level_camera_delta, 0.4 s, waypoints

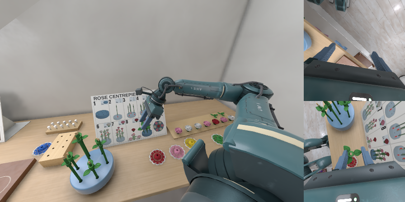R -41 325 358, -48 87 -12, -25 0 97, 40. L -453 290 -89, 0 100 0, -73 0 -68, 110. Base. Head -43 30. Camera 524, 0 50 87, 100 0 0

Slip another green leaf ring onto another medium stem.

R360461420500449500461 L500500500 B500500500 E500500
